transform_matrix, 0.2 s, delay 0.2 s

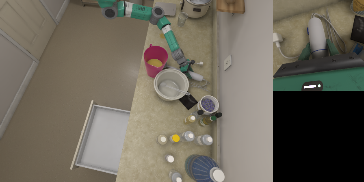R 692 -274 943, 66 -29 -69, -24 -95 17, 53. Base. Camera 394 -890 2014, -10 35 -93, 98 18 -4
matrix: 0.707 -0.242 0.664 0.692 -0.052 -0.955 -0.292 -0.274 0.705 0.173 -0.688 0.943; gripper: 0.053
base: 0.000 0.000 0.000

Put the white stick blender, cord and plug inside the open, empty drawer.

matrix: 0.709 -0.240 0.663 0.700 -0.049 -0.955 -0.293 -0.268 0.704 0.175 -0.689 1.020; gripper: 0.043
